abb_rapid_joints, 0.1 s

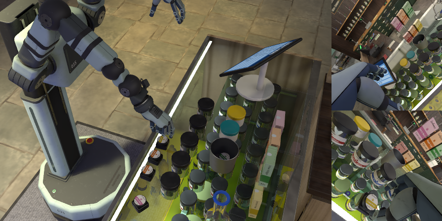R joints 153 -6 -4 106 -3 -8 8, 569 -204 71, 3 -1 -100, 100 -9 3, 33, tips 12 7 105, 12 71 106, 5 36 62, -8 34 55. L joints 167 -5 43 65 60 -56 -21, 486 34 348, 0 0 -100, -100 0 0, 81, tips 13 10 103, 18 -89 104, 3 -89 105, -11 -90 102. Torso joints 706. Camera 874 -913 975, -26 64 -72, 93 38 0
T_ROB_R: MoveAbsJ [153.1,-6.0,-3.9,106.3,-2.7,-8.1,8.1], vmax, fine, tool0;
T_ROB_R: g_MoveTo 33.5;
T_ROB_R: Set_thumb [12.3,7.4,104.6];
T_ROB_R: Set_index [12.4,70.6,105.8];
T_ROB_R: Set_middle [5.0,36.3,62.1];
T_ROB_R: Set_ring [-8.4,34.0,55.2];
T_ROB_L: MoveAbsJ [166.6,-5.4,43.2,65.3,59.8,-55.9,-21.0], vmax, fine, tool0;
T_ROB_L: g_MoveTo 80.6;
T_ROB_L: Set_thumb [12.6,10.3,103.3];
T_ROB_L: Set_index [17.8,-89.0,104.3];
T_ROB_L: Set_middle [3.4,-89.5,105.3];
T_ROB_L: Set_ring [-10.6,-90.1,102.1];
Set_torso [705.8];

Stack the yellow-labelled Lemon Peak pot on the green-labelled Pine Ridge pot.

T_ROB_R: MoveAbsJ [151.0,-6.1,-3.8,106.8,-2.4,-5.5,8.3], vmax, fine, tool0;
T_ROB_R: g_MoveTo 30.9;
T_ROB_R: Set_thumb [12.3,10.4,104.6];
T_ROB_R: Set_index [12.6,70.1,105.8];
T_ROB_R: Set_middle [5.0,36.3,61.6];
T_ROB_R: Set_ring [-8.4,34.2,54.8];
